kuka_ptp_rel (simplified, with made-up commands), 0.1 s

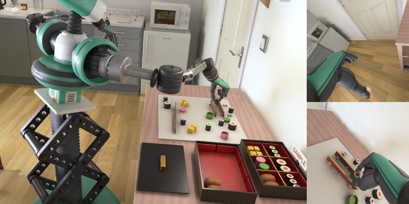R joints 89 61 -86 83 58 -62 52, 631 -390 90, 1 0 -100, 93 -38 1, 9, tips 15 29 125, 15 62 126, 6 44 68, -10 41 61, -22 40 55. L joints 65 96 -42 132 75 -75 50, 423 339 211, 0 0 -100, -98 -18 0, 96, tips 15 12 123, 21 -106 124, 4 -106 125, -13 -107 122, -28 -104 102. Torso joints 251. Base. Camera -503 -1208 689, 59 69 -43, 78 -62 7

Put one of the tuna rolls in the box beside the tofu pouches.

R: PTP_REL {A1 0.55, A2 3.74, A3 -0.64, A4 2.65, A5 0.15, A6 -0.10, A7 0.19}
R: GRIP(0.0)
L: PTP_REL {A1 0.13, A2 -0.16, A3 0.17, A4 -0.15, A5 0.12, A6 -0.25, A7 -0.12}
SET_torso({t1 -1.3})
